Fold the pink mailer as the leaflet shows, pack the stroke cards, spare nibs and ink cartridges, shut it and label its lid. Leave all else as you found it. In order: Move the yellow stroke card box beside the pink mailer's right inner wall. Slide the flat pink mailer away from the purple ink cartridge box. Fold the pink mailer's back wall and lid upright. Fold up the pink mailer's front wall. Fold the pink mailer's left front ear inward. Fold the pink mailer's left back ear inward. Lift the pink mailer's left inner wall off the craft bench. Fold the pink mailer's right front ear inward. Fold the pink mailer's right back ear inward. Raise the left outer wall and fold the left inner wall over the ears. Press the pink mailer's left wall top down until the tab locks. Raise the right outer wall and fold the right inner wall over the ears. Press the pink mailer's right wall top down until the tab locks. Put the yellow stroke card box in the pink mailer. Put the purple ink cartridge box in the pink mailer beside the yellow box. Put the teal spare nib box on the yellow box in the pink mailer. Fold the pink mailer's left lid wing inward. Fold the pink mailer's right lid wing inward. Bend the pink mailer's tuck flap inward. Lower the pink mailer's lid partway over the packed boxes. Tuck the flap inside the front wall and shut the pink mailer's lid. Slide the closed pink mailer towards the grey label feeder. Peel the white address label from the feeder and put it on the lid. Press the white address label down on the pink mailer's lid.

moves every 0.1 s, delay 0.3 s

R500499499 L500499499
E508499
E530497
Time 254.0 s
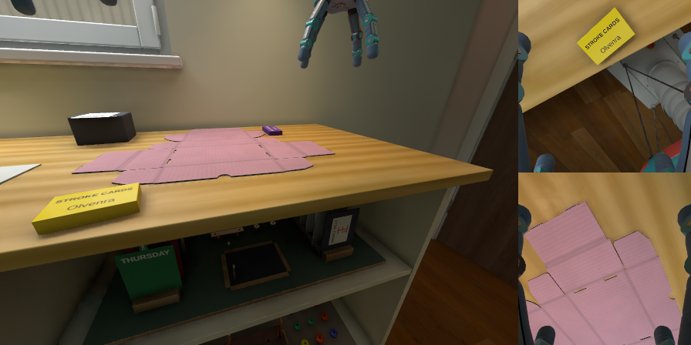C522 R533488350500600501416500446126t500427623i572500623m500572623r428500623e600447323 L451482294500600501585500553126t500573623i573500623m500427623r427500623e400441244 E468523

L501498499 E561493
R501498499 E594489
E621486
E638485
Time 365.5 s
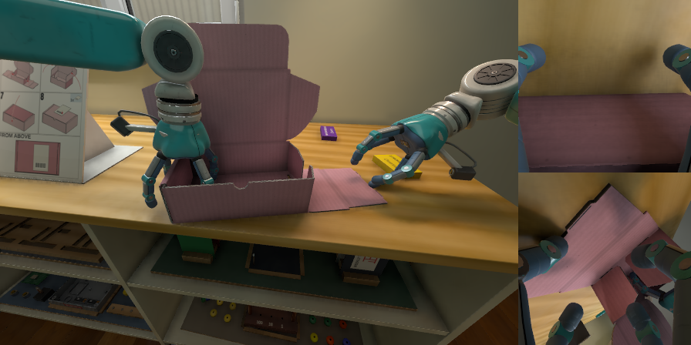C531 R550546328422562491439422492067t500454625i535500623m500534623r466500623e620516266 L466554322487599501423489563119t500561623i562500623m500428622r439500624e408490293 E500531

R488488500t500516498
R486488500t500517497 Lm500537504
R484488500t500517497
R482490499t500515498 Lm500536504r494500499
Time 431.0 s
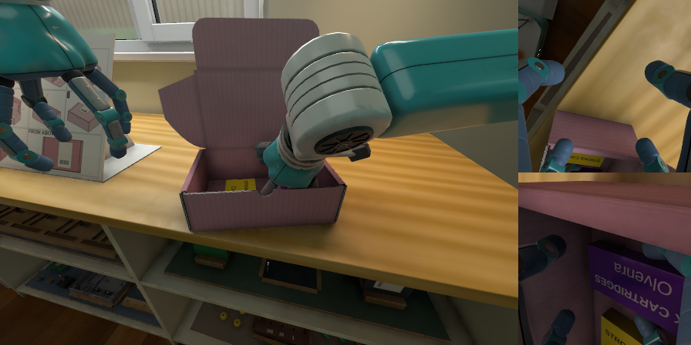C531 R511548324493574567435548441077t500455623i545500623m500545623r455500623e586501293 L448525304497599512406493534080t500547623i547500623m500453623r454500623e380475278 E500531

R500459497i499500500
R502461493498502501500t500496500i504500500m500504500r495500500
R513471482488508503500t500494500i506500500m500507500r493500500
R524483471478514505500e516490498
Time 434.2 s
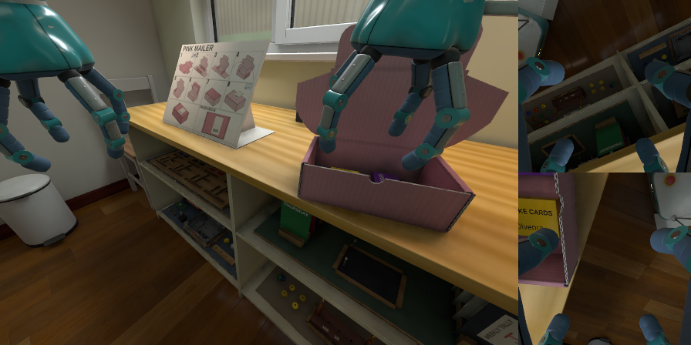C531 R530520300496599511410501456090t500448623i551500623m500552623r449500623e604479292 L447524304497599512406493534080t500547623i547500623m500453623r454500623e379475278 E500531

B481524611
B481526611
L499499500 B480529610
B480531608
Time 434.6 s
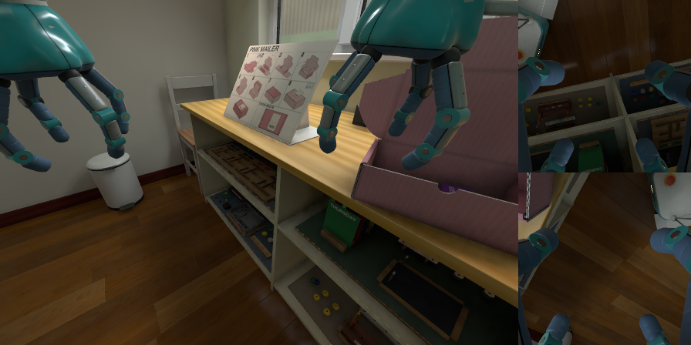C531 R530520300496599511410501456090t500448623i551500623m500552623r449500623e604479292 L447524304497599512406493533080t500547623i547500623m500453623r454500623e379475278 E500531

B481534605
R499499500 B481536603
B481538602
B482541598
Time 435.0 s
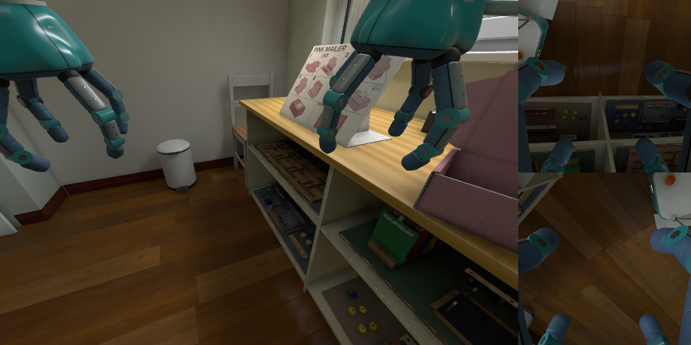C531 R530520300496599512410501456090t500449623i551500623m500552623r449500623e604479292 L447524304497599512406494533080t500547623i547500623m500453623r454500623e379475278 E500531

B482543593
B483545589
B484547583
B485549579
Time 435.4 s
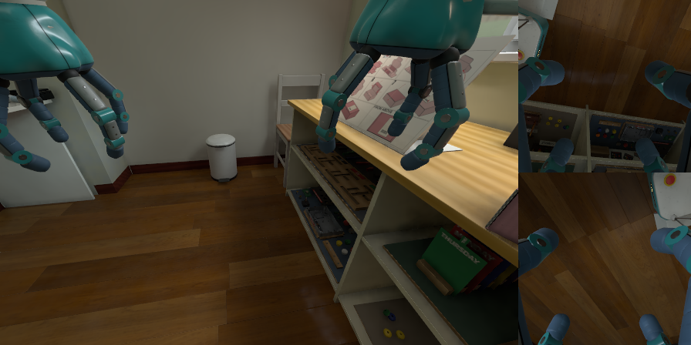C531 R529520299496599511410501456090t500448623i551500623m500552623r449500623e603479292 L447525304497599512406494533080t500547623i547500623m500453623r454500623e379475278 E500531

B485551574
B487553567
B489554561
L501499500 B491556555
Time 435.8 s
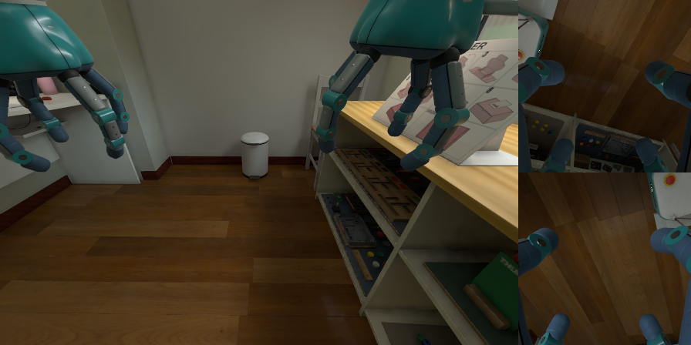C531 R529520299496599511410501456090t500449623i551500623m500552623r449500623e605479291 L447524304497599512406493533080t500547623i547500623m500453623r454500623e380475280 E500531

L501499500500501500500 B494557549
R501498498 B497558542
B500559536
hold
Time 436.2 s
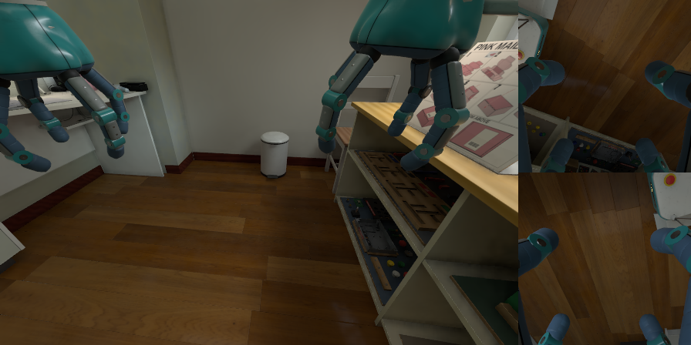C531 R529520299496599511410501456090t500449623i551500623m500552623r449500623e603479292 L447525304497599512406494534080t500547623i547500623m500453623r454500623e379475278 E500531

hold
R500500502500501500500
hold
R502498497 L502497498
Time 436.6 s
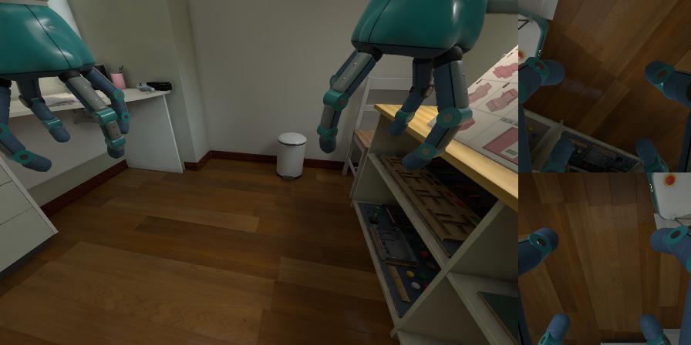C531 R529520299496599512410501456090t500448623i551500623m500552623r449500623e604479292 L447525304498599512406494534080t500547623i547500623m500453623r454500623e379475278 E500531

hold
hold
hold
hold
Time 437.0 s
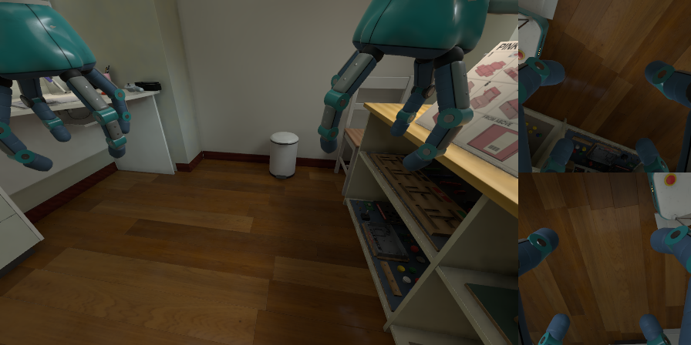C531 R530520299496599512410501457090t500448623i551500623m500552623r449500623e604479292 L448524304497599512406493534080t500547623i547500623m500453623r454500623e379475278 E500531

B500500500
B500500499
L497498497 B506500496
B514501486
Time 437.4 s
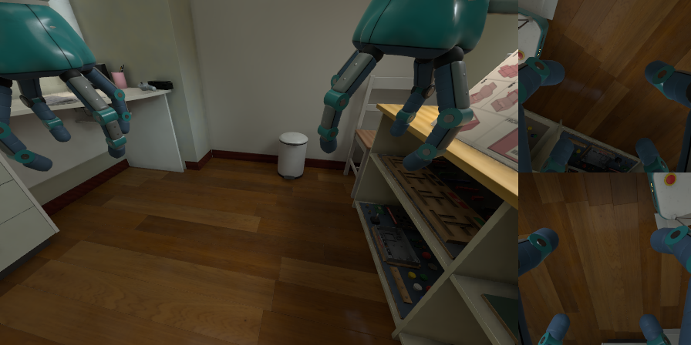C531 R530520299496599511409501458090t500448623i551500623m500552623r449500623e604479291 L448525304498599512406494534080t500547623i547500623m500453623r454500623e379475277 E500531

B517501486
B520501486
B523500485
B526500483
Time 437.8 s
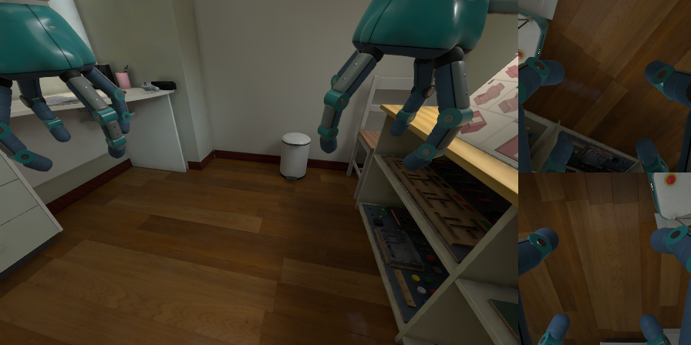C531 R530520299496599511410501457090t500448623i551500623m500552623r449500623e604479291 L447525304497599512406494534080t500547623i547500623m500453623r454500623e379475277 E500531

B530500481
B534499480
B537498479
B541497480
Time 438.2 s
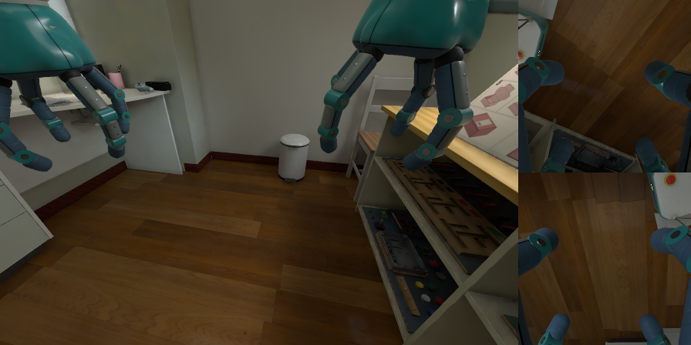C531 R530520299496599512410501457090t500448623i551500623m500552623r449500623e604479291 L447525304498599512406494534080t500547623i547500623m500453623r454500623e379475278 E500531

B545496482
B548496485
B551495490
B554495492
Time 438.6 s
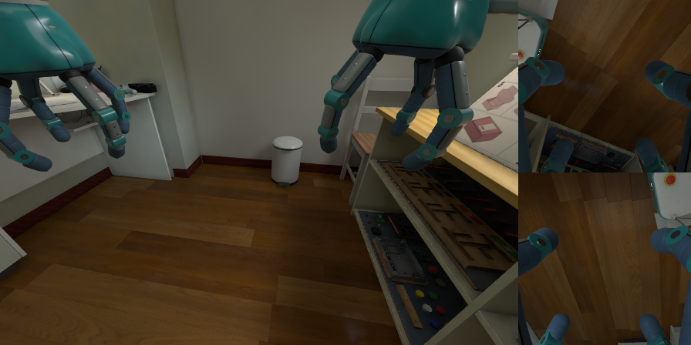C531 R530520299496599512410501457090t500448623i551500623m500552623r449500623e604479292 L447524304498599512406494534080t500547623i547500623m500453623r454500623e379475278 E500531

B557494495
B560494497
B562494499
B564495502
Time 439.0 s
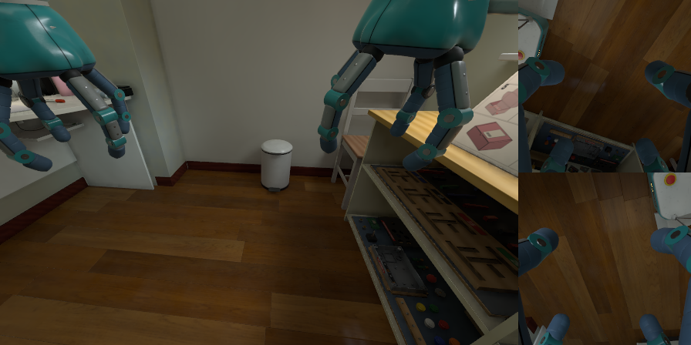C531 R530520299496599512410501457090t500448623i551500623m500552623r449500623e604479292 L447525304498599512406494534080t500547623i547500623m500453623r454500623e379475278 E500531

B566495504
B568495502
B569495502
B571496502
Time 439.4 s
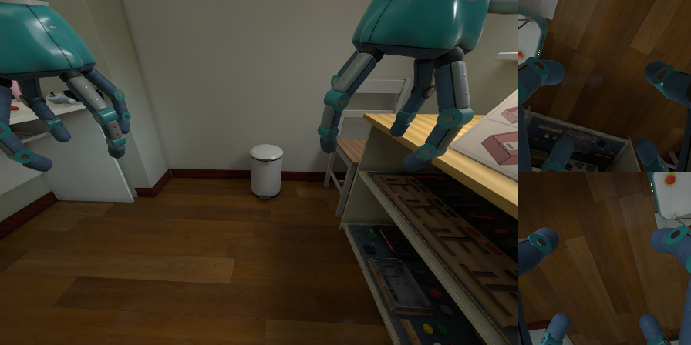C531 R530520299496599512410501457090t500448623i551500623m500552623r449500623e604479292 L447525304497599512406494534080t500547623i547500623m500453623r454500623e379475278 E500531

B572496501
B572496499
B573496499
B574496499
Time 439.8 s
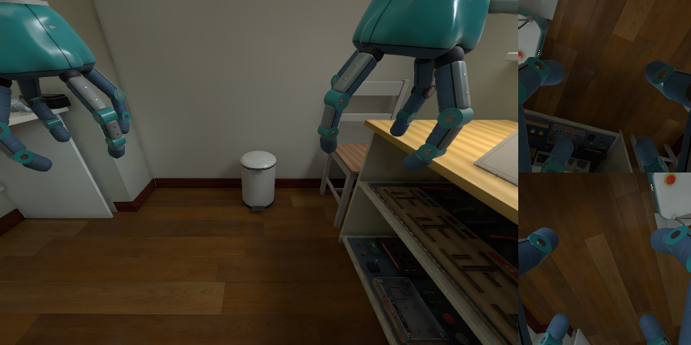C531 R530520299496599512410501457090t500448623i551500623m500552623r449500623e604479291 L447525304498599512406494534080t500547623i547500623m500453623r454500623e379475278 E500531

B574496498
B573496498
B573496498
B572496499
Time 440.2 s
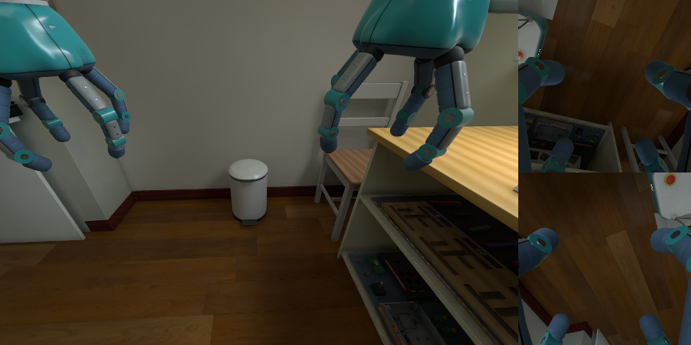C531 R530520299496599512410501457090t500448623i551500623m500552623r449500623e604479291 L447525304498599512406494534080t500547623i547500623m500453623r454500623e379475278 E500531

B571496499
B571497499
B569497499
B567497497
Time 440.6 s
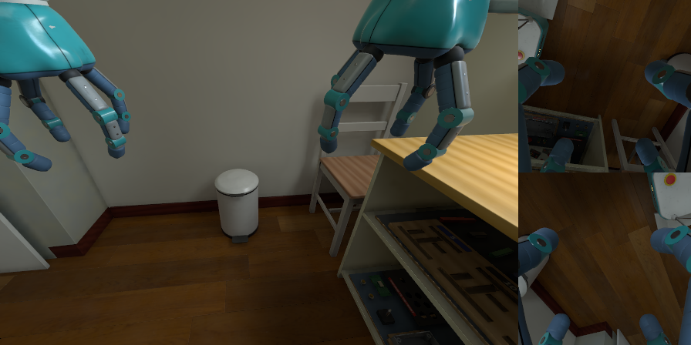C531 R530520299496599512410501457090t500448623i551500623m500552623r449500623e603479288 L447525304498599512406494534080t500547623i547500623m500453623r454500623e379475273 E500531

B566497498
B564497500
B561496499
B558496500
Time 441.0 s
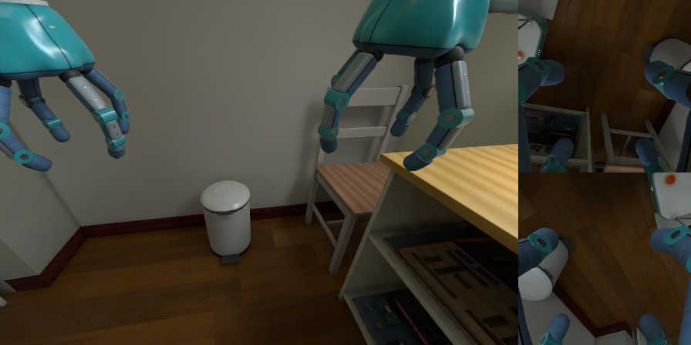C531 R530520299496599512410501457090t500448623i551500623m500552623r449500623e604479291 L447524304497599512406494534080t500547623i547500623m500453623r454500623e379475278 E500531

B556496503
B553496504
B550497504
B546497506
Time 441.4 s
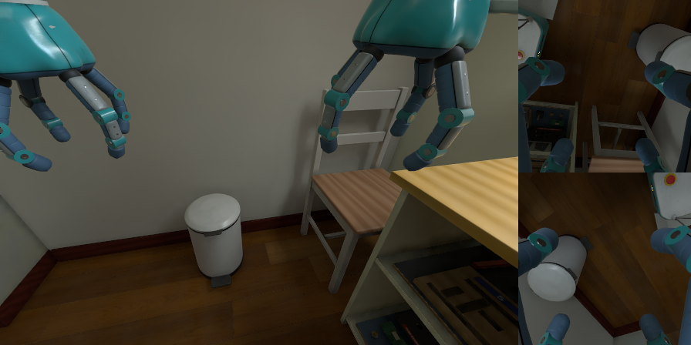C531 R530520299496599512410501457090t500448623i551500623m500552623r449500623e604479291 L447524304497599512406494534080t500547623i547500623m500453623r454500623e379475278 E500531

B543497505
B540497504
B536497506
B532496507
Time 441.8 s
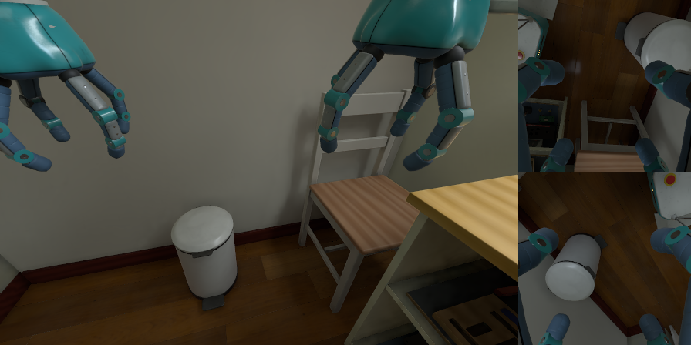C531 R530520299496599512410501457090t500448623i551500623m500552623r449500623e604479291 L447524304498599512406494534080t500547623i547500623m500453623r454500623e379475278 E500531

B528496508
B524496511
B520496512
B516496511
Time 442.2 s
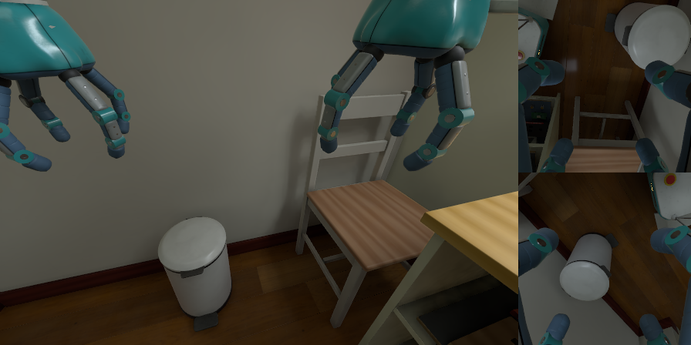C531 R530520299496599512410501457090t500448623i551500623m500552623r449500623e604479291 L447524304497599512406494534080t500547623i547500623m500453623r454500623e379475278 E500531

B512496510
B507496510
hold
hold
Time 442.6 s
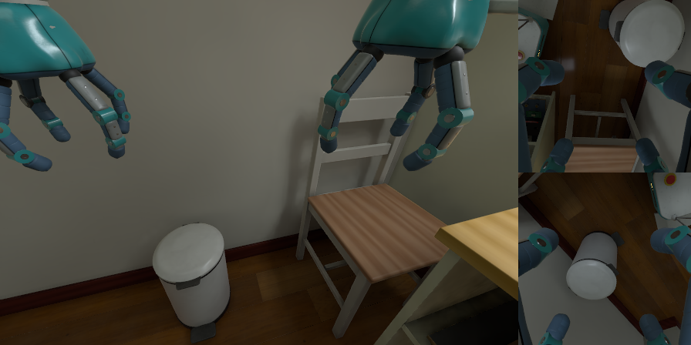C531 R530520299496599512410501457090t500448623i551500623m500552623r449500623e604479291 L447525304497599512406494534080t500547623i547500623m500453623r454500623e379475277 E500531

hold
hold
B500500500 E498500
E482497
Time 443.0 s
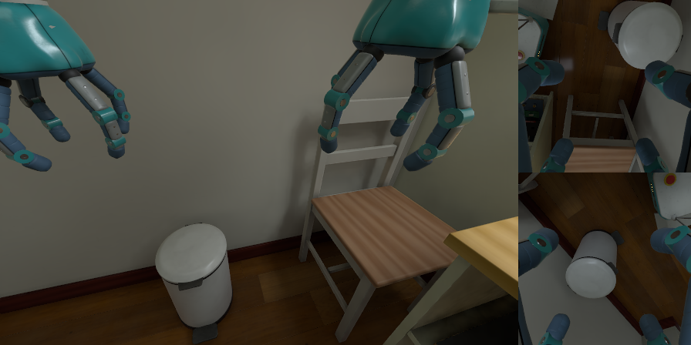C531 R530520299496599512410501457090t500448623i551500623m500552623r449500623e604479292 L447524304497599512406493534080t500547623i547500623m500453623r454500623e379475278 E500531

E454493
E420488
E390483
E369480
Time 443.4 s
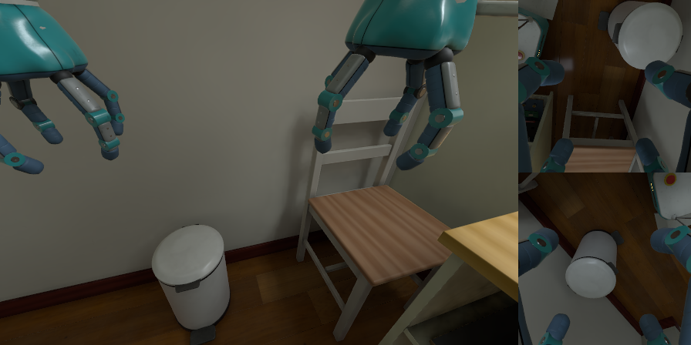C530 R524520301495599511413501451090t500448623i551500623m500552623r449500623e599479299 L442525300497599512404494527080t500547623i547500623m500453623r454500623e376475269 E496530

E361479
E367480
E386483
E415488
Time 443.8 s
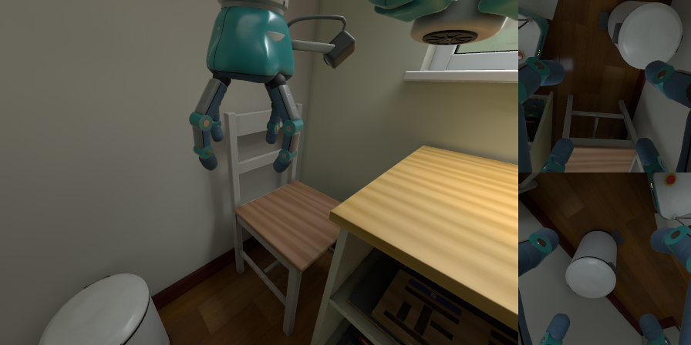C526 R484522303490599507449501414090t500448623i551500623m500552623r449500623e549481338 L413527260491599508403494475080t500547623i547500623m500453623r454500623e371477200 E466526

E450493
hold
hold
hold
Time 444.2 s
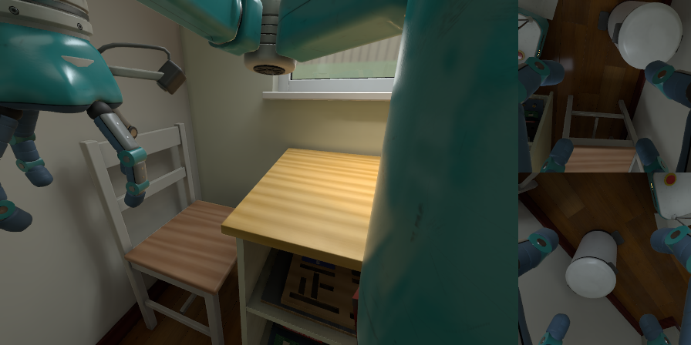C522 R454524289488599503489501401090t500448623i551500623m500552623r449500623e499483348 L407528221489599504422494438080t500547623i547500623m500453623r454500623e393479150 E442522

hold
hold
hold
R514500523501505500500t500497500i504500500m500503500r496500500
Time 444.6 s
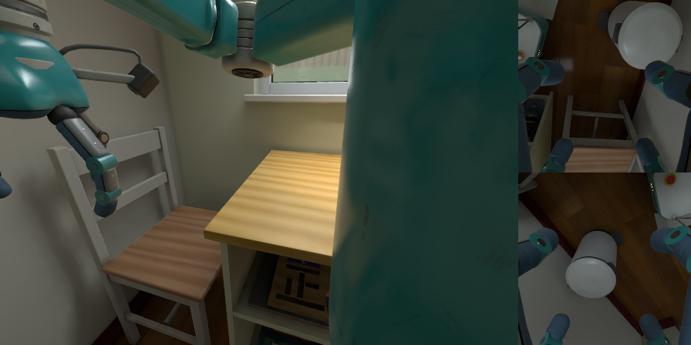C522 R452524288488599502492501400090t500448623i551500623m500552623r449500623e496483348 L407528219488599504424494436080t500547623i547500623m500453623r454500623e395479146 E440522

R527502546503510499500
R532503553503511499500i503500500r497500500 L502498501
R531503552503511499500r499500500
R530503552503511499500
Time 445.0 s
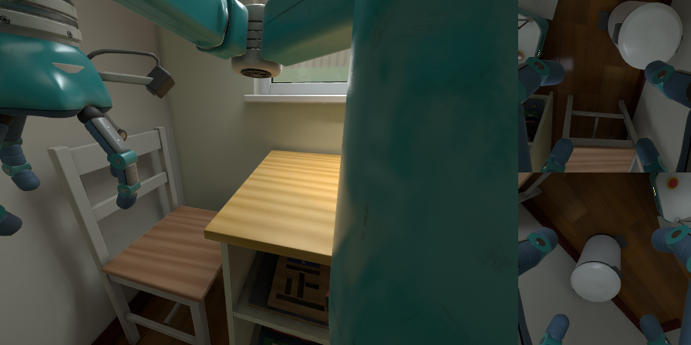C522 R458525298488599505484503401094t500446623i554500623m500553623r446500623e506482354 L407528219488599504424494436080t500547623i547500623m500453623r454500623e395479146 E440522

R531503553503511499500
R531503553503512499500
R530503552503511499500
R530502552504511499500
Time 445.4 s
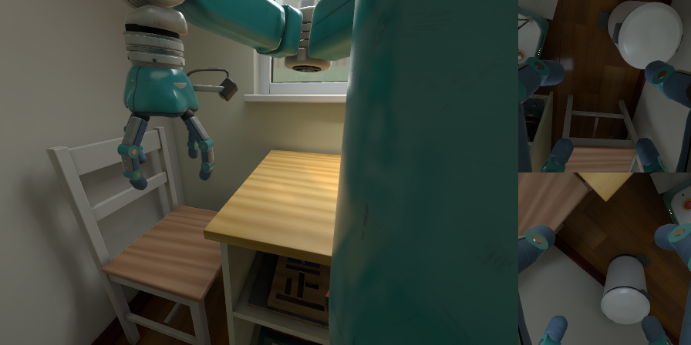C522 R471527322491599511468507406095t500446623i555500623m500554623r445500623e532478361 L407528219488599504424494436080t500547623i547500623m500453623r454500623e395479146 E440522

R532503551504512499500
R534503549503512499500
R537503548503511499500
R540504546504512499500
